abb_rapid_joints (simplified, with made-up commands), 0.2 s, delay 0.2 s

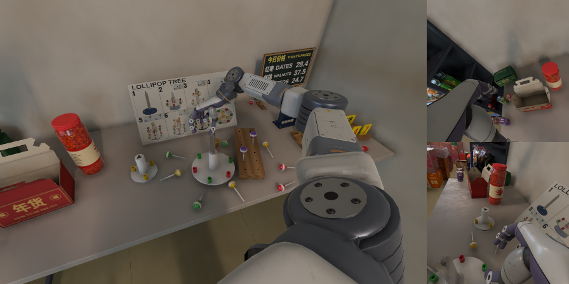R joints 61 70 -65 59 130 -74 -44, 535 -483 156, -21 42 -88, 86 51 3, 47, tips 15 15 124, 23 78 125, 7 78 125, -10 41 64, -22 40 57. L joints 117 18 -74 68 77 -98 47, 623 80 547, 0 0 -100, -100 0 0, 96, tips 15 12 123, 21 -106 124, 4 -106 125, -13 -107 122, -28 -104 102. Torso joints 695. Base. Head -48 42. Camera 106 -63 633, 50 -56 -66, -75 -66 0
T_ROB_R: MoveAbsJ [60.9,70.5,-64.8,59.2,130.3,-74.0,-44.3], v10, fine, tool0;
T_ROB_R: g_MoveTo 47.3;
T_ROB_R: Set_thumb [15.0,15.3,124.4];
T_ROB_R: Set_index [23.5,77.8,125.3];
T_ROB_R: Set_middle [6.7,77.5,125.3];
T_ROB_R: Set_ring [-9.6,40.8,64.4];
T_ROB_R: Set_little [-21.5,39.7,57.4];
T_ROB_L: MoveAbsJ [117.4,18.4,-74.1,67.7,76.5,-98.2,47.1], v10, fine, tool0;
T_ROB_L: g_MoveTo 96.0;
T_ROB_L: Set_thumb [15.1,12.0,123.1];
T_ROB_L: Set_index [21.1,-105.6,124.2];
T_ROB_L: Set_middle [4.0,-106.2,125.3];
T_ROB_L: Set_ring [-12.5,-106.9,121.5];
T_ROB_L: Set_little [-28.1,-104.4,102.2];
Set_torso [695.1];
Set_base [0.0,0.0,0.0];
Set_head [-48.3,41.7];

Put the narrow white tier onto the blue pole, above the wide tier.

T_ROB_R: MoveAbsJ [64.6,68.2,-65.2,70.6,115.5,-61.8,-42.2], v300, fine, tool0;
T_ROB_R: g_MoveTo 46.9;
T_ROB_R: Set_thumb [14.9,15.5,124.4];
T_ROB_R: Set_index [23.4,77.7,125.3];
T_ROB_R: Set_middle [6.7,78.3,125.3];
T_ROB_R: Set_ring [-9.6,39.8,66.2];
T_ROB_R: Set_little [-20.9,38.8,59.4];
Set_head [-48.2,41.7];
